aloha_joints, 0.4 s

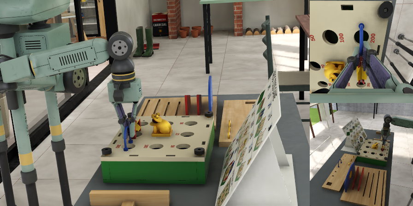R joints 106 103 -74 113 -71 99 100, 518 -312 118, 0 0 -100, -100 0 0, 5. Torso joints 564. Base. Camera 876 -1640 611, -20 94 -29, 98 18 -7
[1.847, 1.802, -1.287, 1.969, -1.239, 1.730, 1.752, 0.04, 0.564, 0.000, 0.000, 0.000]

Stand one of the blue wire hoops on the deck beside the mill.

[1.847, 1.804, -1.291, 1.976, -1.246, 1.727, 1.756, 0.15, 0.564, 0.000, 0.000, 0.000]
